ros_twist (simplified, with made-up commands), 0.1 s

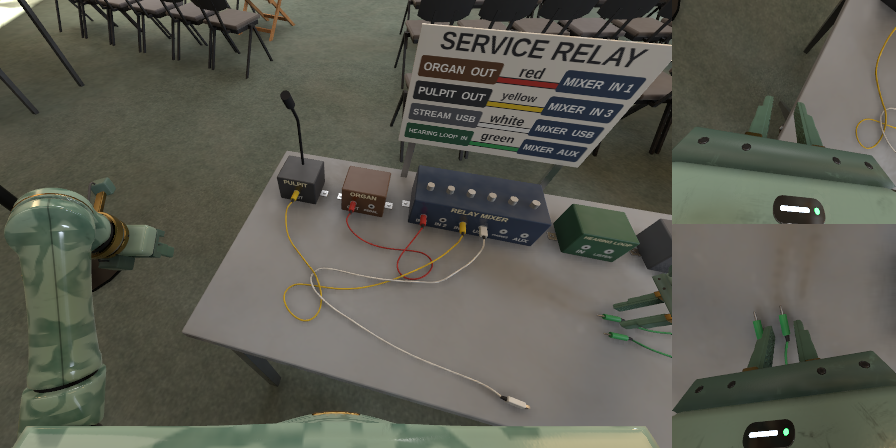R 332 -611 30, 10 40 -91, 97 -23 0, 28. L 418 352 145, 39 -1 -92, -1 -100 1, 31. Base. Head 0 52. Camera 118 0 619, 61 0 -79, 0 -100 0

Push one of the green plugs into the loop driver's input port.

right_twist: {linear: {x: 0.002, y: -0.004, z: -0.021}, angular: {x: 0.00, y: 0.00, z: 0.00}}
right_gripper: {position: 0.028}
left_twist: {linear: {x: 0.000, y: 0.000, z: 0.000}, angular: {x: 0.00, y: 0.00, z: 0.00}}
left_gripper: {position: 0.031}
cmd_vel: {linear: {x: 0.000, y: 0.000}, angular: {z: 0.00}}
head: {pan: 0.00, tilt: 0.00}
